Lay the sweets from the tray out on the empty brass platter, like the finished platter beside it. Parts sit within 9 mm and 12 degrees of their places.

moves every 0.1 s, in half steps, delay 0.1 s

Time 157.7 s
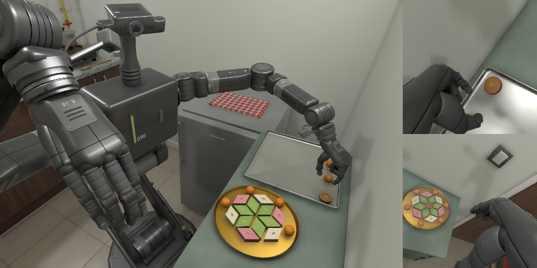C535 R465563309500600500576500435096t515488623i521606624m504606625r487607622l472604602e396573315 L609647404499600499438500578024t515480625i515426625m506457574r490460566l479461559e559593492

L539498544501480498500e497496512
L515496518e498490503
Le500496500
L498496499500500500500
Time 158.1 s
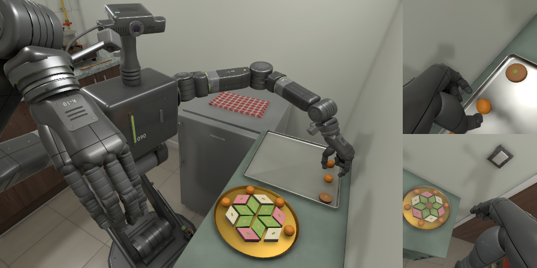C535 R465563309500600500576500435096t515488623i521606624m504606625r487607622l472604602e396573315 L616647411500600500429500571024t515480625i515426625m506457574r490460566l479461559e558592495

hold
hold
hold
hold
hold
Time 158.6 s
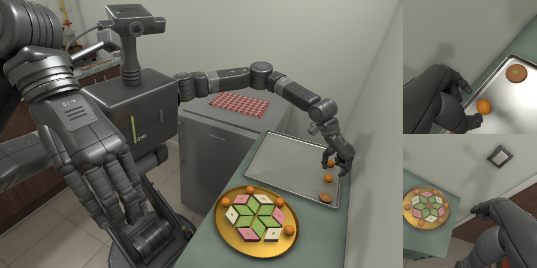C535 R465563309500600500576500435096t515488623i521606624m504606625r487607622l472604602e396574315 L616647411500600500429500571024t515480625i515426625m506457574r490460566l479461559e558592495

L496498500
hold
hold
hold
L496516502
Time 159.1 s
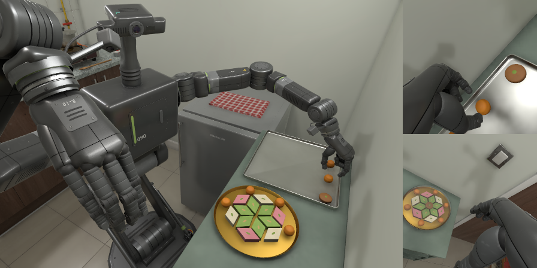C535 R465563309500600500576500435096t515488623i521606624m504606625r487607622l472604602e396574315 L616647411500600500429500571024t515480625i515426625m506457574r490460566l479461559e558592495

L495534504
L495542504
L499534502501500498500t501497500i500502500
L499522502t501495500i500505500
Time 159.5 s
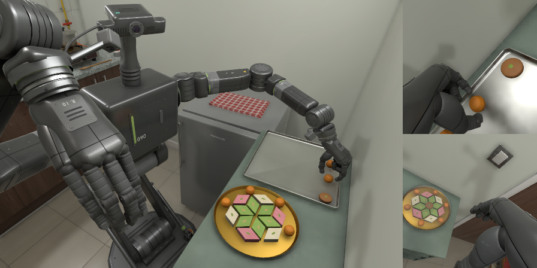C535 R465563309500600500576500435096t515488623i521606624m504606625r487607622l472604602e396574315 L615654411500600500429500571024t515480625i515426625m506457574r490460566l479461559e558595495

L497510501t500495500
Lt500495500i500505500
Lt500496500i500505500
Lt500499500i500501500
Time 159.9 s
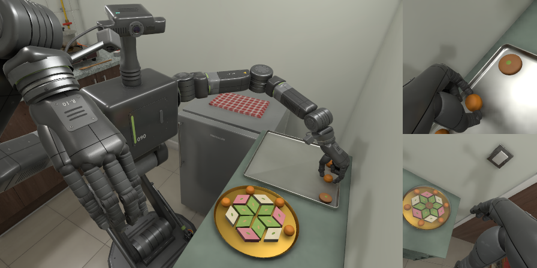C535 R465563309500600500576500435096t515488623i521606624m504606625r487607622l472604602e396574315 L615657411500600500429500571016t515475625i515431626m506457574r490460566l479461559e558596495

Lt500496499i500505499m500500499r500500499l500500499
Lt500495498m500500497r500500497l500500497
L499488502t500493498i500507498
L499472502m500500497r500500497
L495456497500498500500m500500497r500500497l501499498
L487450490500494500500i501506499m500500497l501499498
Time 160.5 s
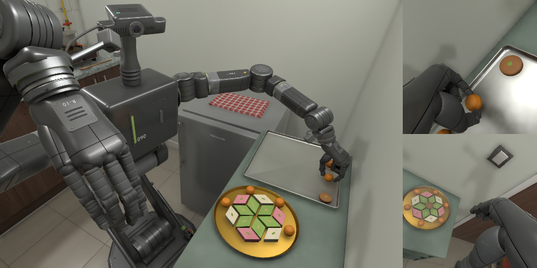C535 R465563309500600500576500435096t515488623i521606624m504606625r487607622l472604602e396574315 L616654411500600500429500571015t515474624i515432625m506456571r490460563l478460556e558595495

L472456477500492500500m500500497r500499498e500476493
L454470460500488500500e501472482
L435486444500486500500
L420494431500486500500t501494499m500499499r500499498l500500499
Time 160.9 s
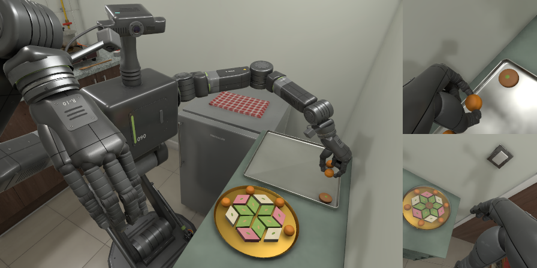C535 R465563309500600500576500435096t515488623i521606624m504606625r487607622l472604602e396573315 L611647407500600500425500566015t515474624i515432625m506456567r490459560l479459554e558591494

L414498425500486500500
L412496421500486500500
L412498424500486500500e504484426
L412498424500486500500e499480421
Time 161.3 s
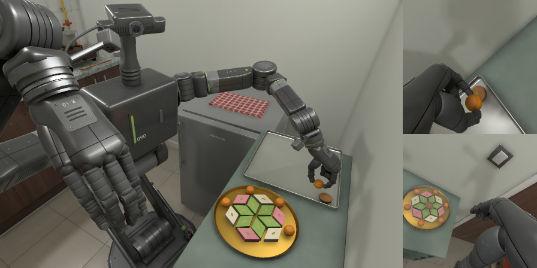C535 R465563309500600500576500435096t515488623i521606624m504606625r487607622l472604602e396573315 L594646392500600500419500559015t515474624i515432625m506456566r490459559l478459553e559588484

L412496424499484502500
L414496425499484502500
L414498425500486500500
L415498423500486500500e479492400
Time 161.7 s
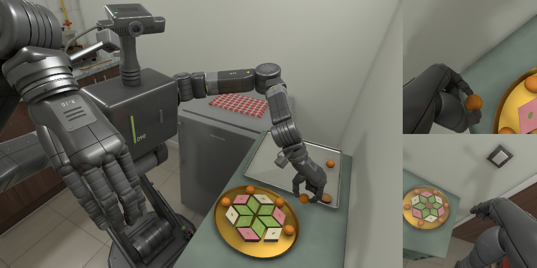C535 R465563309500600500576500435096t515488623i521606624m504606625r487607622l472604602e396573315 L576646376500600500413500550015t515474624i515432625m506456566r490459559l478459553e559586467

L415498423500486500500e471490398
L414498425500486500500e464492398
L414496425500486500500e457496399
L413498427500484500500
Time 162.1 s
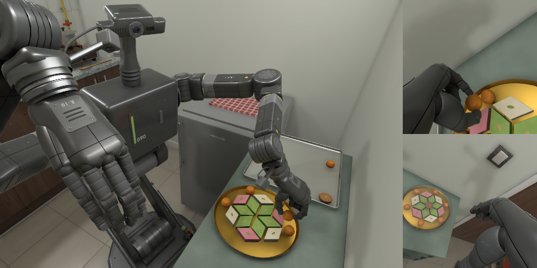C535 R465563309500600500576500435096t515488623i521606624m504606625r487607622l472604602e396573315 L559646360500600500409500541015t515474624i515432625m506456566r490459559l478459553e553584447

L421504433500486500500
L435510444497490501500
L457512463497492501500
L481508485
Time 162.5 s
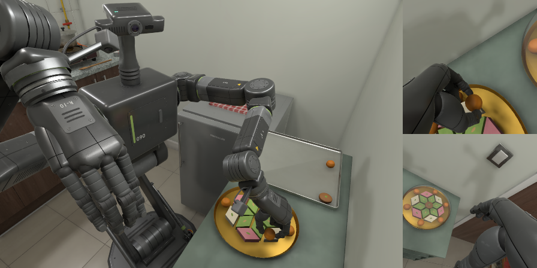C535 R465564308500600500576500435096t515488623i521606624m504606625r487607622l472604602e396573315 L543647346500600500405500532015t515474624i515432625m506456566r490459559l478459553e544586429

hold
hold
L500496504
L498500503
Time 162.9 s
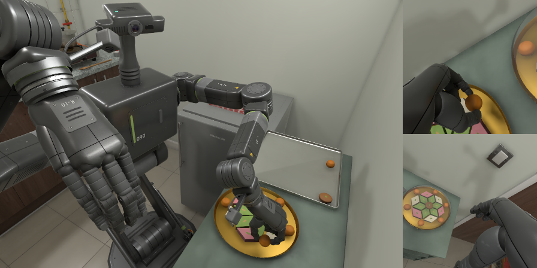C535 R465563309500600500576500435096t515488623i521606624m504606625r487607622l472604602e396573315 L541648343500600500405500530015t515474624i515432625m506456566r490459559l478459553e542587426

L500518504500502500500
L500538504e499512495
L501540505e499514495
L500528504t500496499i501504499
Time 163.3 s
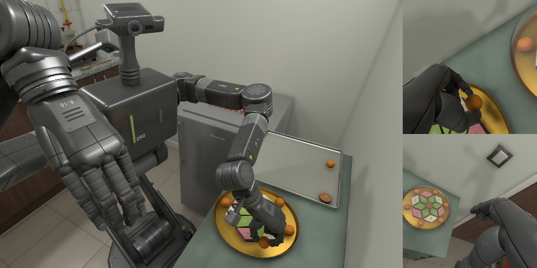C535 R465563309500600500576500435096t515488623i521606624m504606625r487607622l472604602e396573315 L541652344500600500405500531015t515474624i515432625m506455566r490459559l478459553e542588426

L501514503t500498500i500502500
L500506504501500498500t500501500i500499500
L499500502t500501500i500499500
Lt500502500i500498500
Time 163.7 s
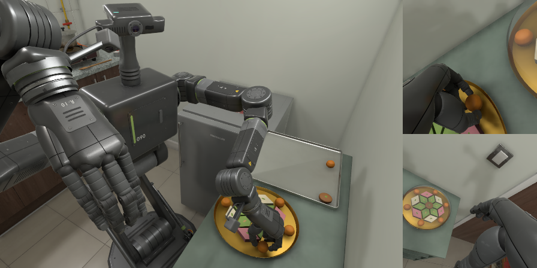C535 R465563309500600500576500435096t515488623i521606624m504606625r487607622l472604602e396573315 L541657344500600500405500531016t515475624i515431625m506455566r490459559l478459553e542590425

Lt500503500i500498500
Lt500504500i500496500
Li500497500m500501502r500500502l500500502
Lm500501505l500501504
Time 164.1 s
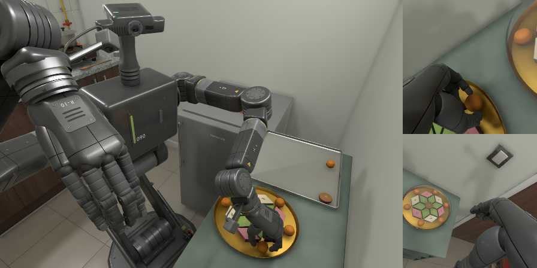C535 R465563309500600500576500435096t515488623i521606624m504606625r487607622l472604602e396573315 L541657343500600501405500531020t515477624i515429625m506455566r490459559l478459553e541590425

Lm500500505
L501498505t500501500m500500505r500500502l501501503
Ll501501502
Lr500500502l500500502
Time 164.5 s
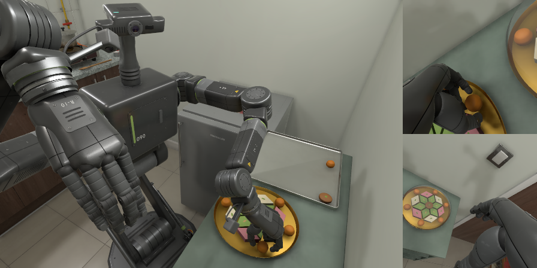C535 R465563309500600500576500435096t515488623i521606624m504606625r487607622l472604602e396573315 L541657344500600501405500531023t515479624i515427625m506456572r490459561l478461557e541590425

Lm500500501r500500502l500500502
Lm500500501r500500502
Lr500500502
L501488503
L501472503r500501501
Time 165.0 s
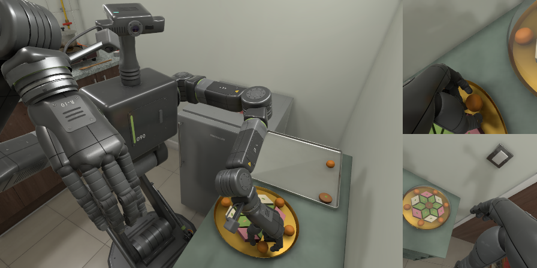C535 R465563309500600500576500435096t515488623i521606624m504606625r487607622l472604602e396573315 L541657344500600501405500531023t515480624i515427625m506457574r490459565l478461560e542590425

L503456506r500501501
L509448512499502502500
L523458527499504502500
L543478546500504500500
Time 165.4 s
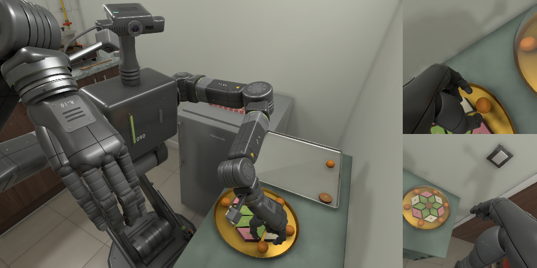C535 R465563309500600500576500435096t515488623i521606624m504606625r487607622l472604602e396573315 L542649345500600500405500532023t515480624i515427625m506457574r490460566l478461560e543587427

L560494565500504500500e542492568
L572498576500506500500e544488583
L577498582500506500500
L579496583500506500500
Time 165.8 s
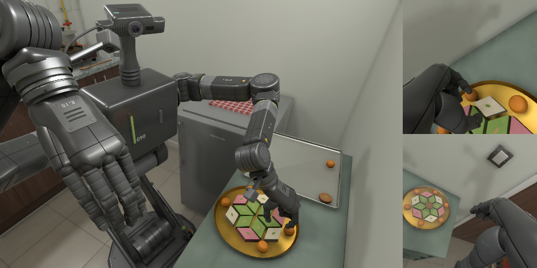C535 R465563309500600500576500435096t515488623i521606624m504606625r487607622l472604602e396573315 L555647358500600500406500535023t515480624i515427625m506457574r490460566l478461560e550585440

L578500584500504500500
L579500583500504500500e526500596
L579500583500506500500e519500594
L579498583500506500500e514506591
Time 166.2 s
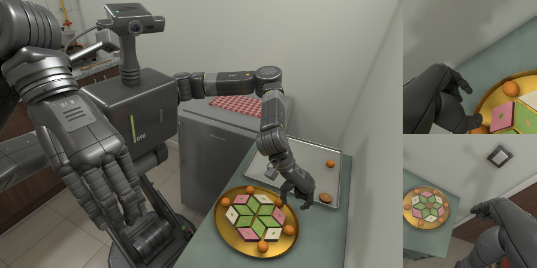C535 R465563309500600500576500435096t515488623i521606624m504606625r487607622l472604602e396573315 L571647374500600500408500538023t515480624i515427625m506457574r490460566l478461560e557585460

L578500584500504500500e509510588
L579496583500504500500e504508585
L578498584500506500500e500510581
L577500582e495508576
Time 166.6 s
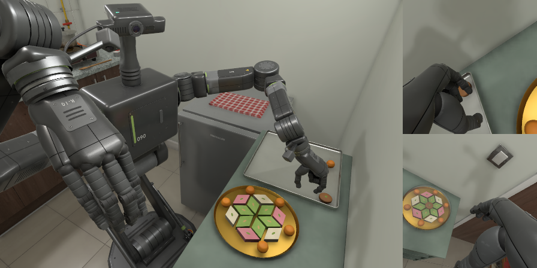C535 R465563309500600500576500435096t515488623i521606624m504606625r487607622l472604602e396573315 L587647391500600500409500542023t515480624i515427625m506457574r490460566l478461560e559586478

L579498583500504500500
L579498583500506500500
L577500582
L579498583498504499500
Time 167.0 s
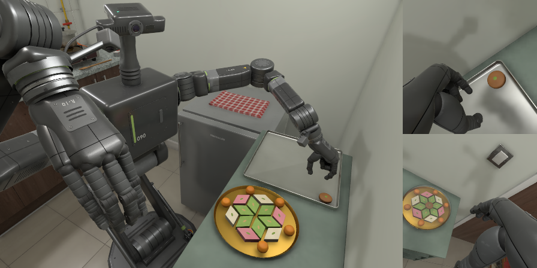C535 R465563309500600500576500435096t515488623i521606624m504606625r487607622l472604602e396573315 L604648408500600500411500545023t515480624i515427625m506457574r490460566l478461560e558589493

L577498582498506499500e489508547
L577498582500506500500e490504533
L570496575500504500500
L560496565500504500500
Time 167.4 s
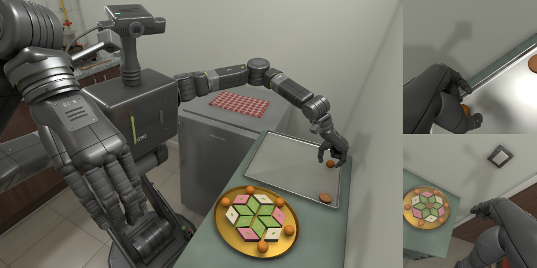C535 R465563309500600500576500435096t515488623i521606624m504606625r487607622l472604602e396574315 L620648424499600500412499548023t515480624i515427625m506457574r490460566l478461560e556591502

L538500543
L517498519
L502496504
hold
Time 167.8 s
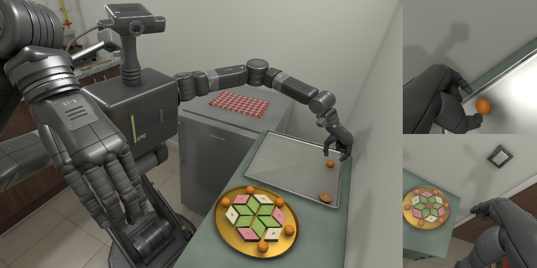C535 R465563309500600500576500435096t515488623i521606624m504606625r487607622l472604602e396573315 L627648431499600500413499550023t515480624i515427625m506457574r490460566l478461560e555592504

hold
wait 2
L497498498
L495496497
hold
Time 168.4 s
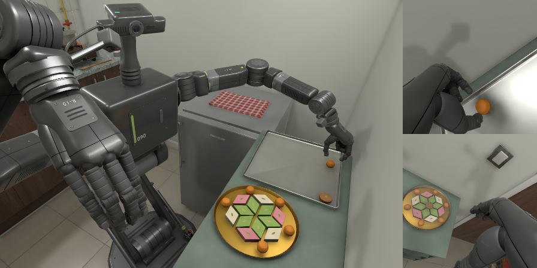C535 R465563309500600500576500435096t515488623i521606624m504606625r487607622l472604602e396573315 L627648431499600500413499550023t515480624i515427625m506457574r490460566l478461560e555592504

hold
hold
L498516503
L497534505501500498500
L495542504
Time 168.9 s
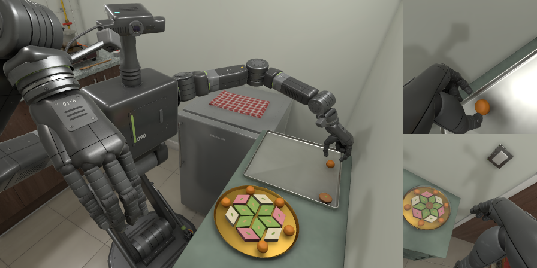C535 R465563309500600500576500435096t515488623i521606624m504606625r487607622l472604602e396573315 L626649431499600500413500550023t515480624i515427625m506457574r490460566l478461560e555592504

L497534501t501497500i500503500
L498522499t501495500i500505500
L497510501t500495500i500505500
L497502501t500496500i500505500
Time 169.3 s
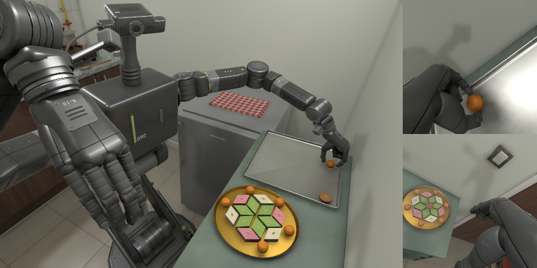C535 R465563309500600500576500435096t515488623i521606624m504606625r487607622l472604602e396573315 L626656431500600500413500550020t515478624i515429625m506457574r490460566l478461560e556595504

Lt500496500i500505500
Lt500500499i500502500
Lt500496499i500505498m500500499r500500499l500500498
Lt500495499i500506498m500500497r500500497l501500497
L497488501t500494499
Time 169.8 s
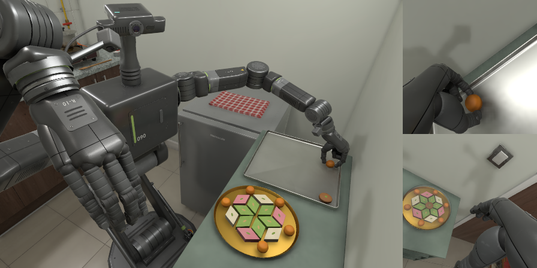C535 R465563309500600500576500435096t515488623i521606624m504606625r487607622l472604602e396573315 L626657432500600500413500550016t515475624i515432626m506457574r490460566l478461560e556595504

L497470501m500500497r500500497l501499497
L495454497498502499500m500500497r500500497
L488448493500504500500m500500497l500500498e498482503
L471456483500508500500m500500497r500499498l500500498e497480505
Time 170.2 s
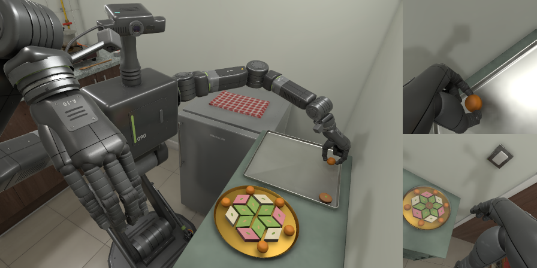C535 R465563309500600500576500435096t515488623i521606624m504606625r487607622l472604602e396573315 L626652431500600500413500550015t515475624i515433625m507456570r490460562l479460556e555594504

L450470467500512500500
L430486453500514500500
L416494445500514500500
L409496438500514500500
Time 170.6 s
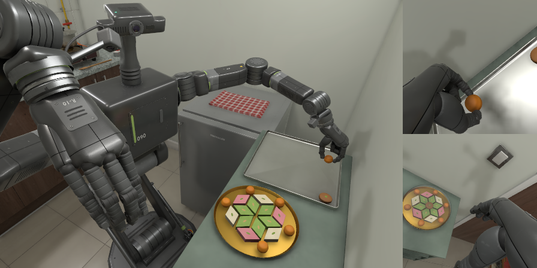C535 R465563309500600500576500435096t515488623i521606624m504606625r487607622l472604602e396573315 L617646425500600500417500556015t515475624i515433625m507456567r490459560l479460554e555591505

L407496437500514500500e504490489
L405498436500516500500e507486481
L407498437499516502500
L407498437499514502500
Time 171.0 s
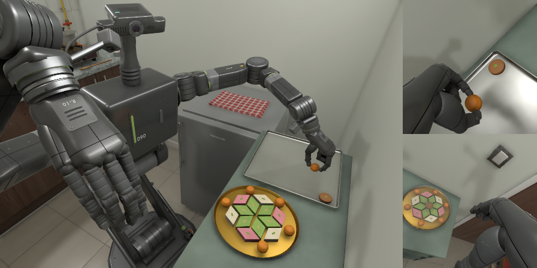C535 R465563309500600500576500435096t515488623i521606624m504606625r487607622l472604602e396573315 L599646412501600500424501564015t515475624i515433625m507456567r490459560l479460554e555590503

L405498436500514500500
L405498436500514500500e512488456
L405498436500516500500e510486450
L407498437499516502500e508490447
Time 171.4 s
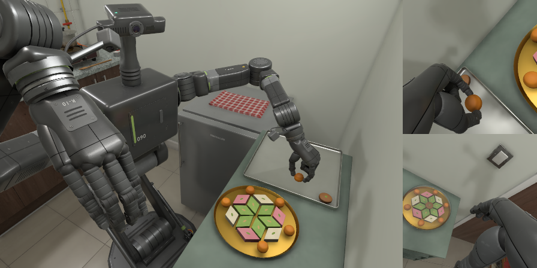C535 R465563309500600500576500435096t515488623i521606624m504606625r487607622l472604602e396573315 L580646399501600500430500572015t515475624i515433625m507456567r490459560l479460554e557588496

L407498437499514502500e508490438
L409498438500514500500
L408498440500514500500
L409498438500516500500
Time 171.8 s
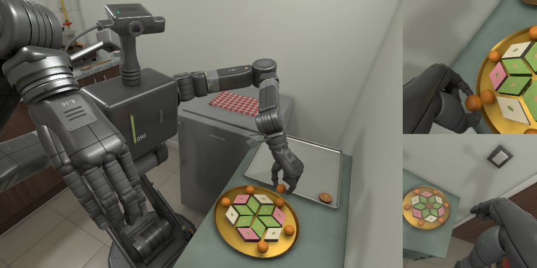C535 R465563309500600500576500435096t515488623i521606624m504606625r487607622l472604602e396573315 L561646386500600500438500579015t515475624i515433625m507456567r490459560l479460554e559586483

L408498440499516502500e495488421
L407498437499514502500
L408496440500514500500
L408498440500514500500
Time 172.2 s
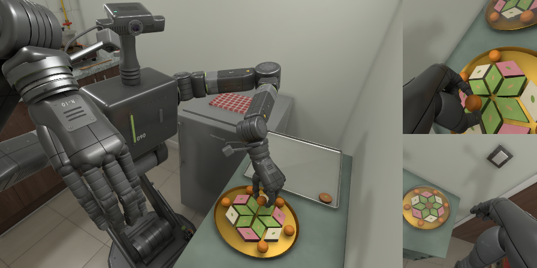C535 R465563309500600500576500435096t515488623i521606624m504606625r487607622l472604602e396573315 L542646373500600500447500585015t515475624i515433625m507456567r490459560l479460554e558584467

L407496437498514499500e476492410
L416502445498514499500
L431512455500512500500
L454512471499508502500
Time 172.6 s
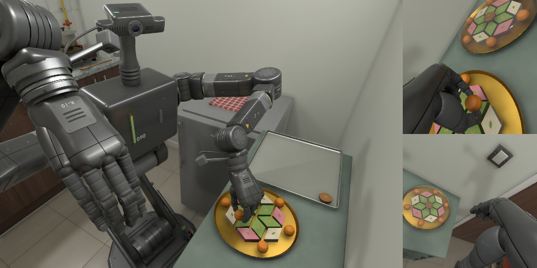C535 R465564308500600500576500435096t515488623i521606624m504606625r487607622l472604602e396574315 L524646360500600500456500590015t515475624i515433625m507456567r490459560l479460554e554583449

L479508488
L496500500
hold
hold
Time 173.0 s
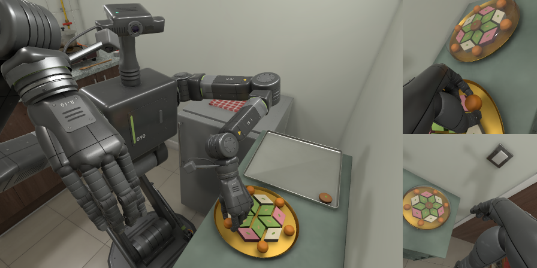C535 R465563309500600500576500435096t515488623i521606624m504606625r487607622l472604602e396573315 L518648356500600500459500591015t515475624i515433625m507456567r490459560l479460554e552585444

hold
hold
hold
L501498505
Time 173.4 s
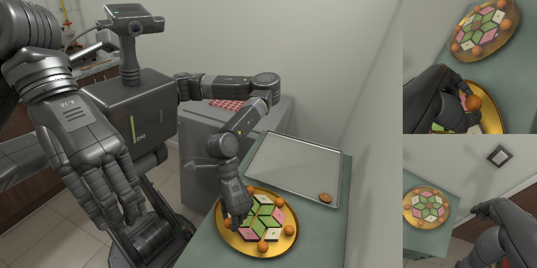C535 R465563309500600500576500435096t515488623i521606624m504606625r487607622l472604602e396573315 L518648356500600500459500591015t515475624i515433625m507456567r490459560l479460554e552585444

hold
hold
hold
L502518501501500498500
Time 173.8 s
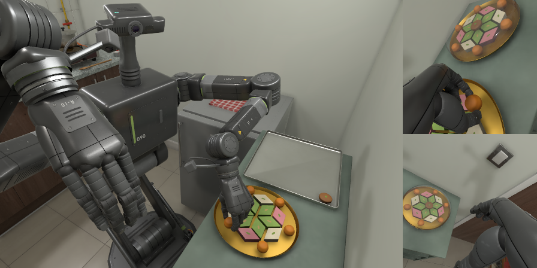C535 R465563309500600500576500435096t515488623i521606624m504606625r487607622l472604602e396573315 L518648356500600500459500591015t515475624i515433625m507456567r490459560l479460554e552585444

L502538501
L502542501
L501530503t500496499i501503499m500500499r500499499l500499500
L501516503t500499500i500501500m500500499r500500499l500499500
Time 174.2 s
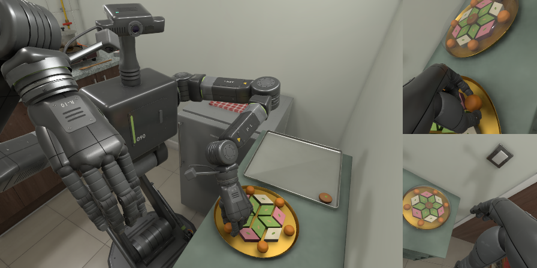C535 R465563309500600500576500435096t515488623i521606624m504606625r487607622l472604602e396573315 L519655356500600500459500591015t515475624i515433625m507456567r490459560l479460554e552589443

L501506503t500501500i500499500m500500501r500501500l500501500
Lt500502500i500499500m500500501r500501501l500501500
Lt500502500i500498500
Lt500503500i500498500
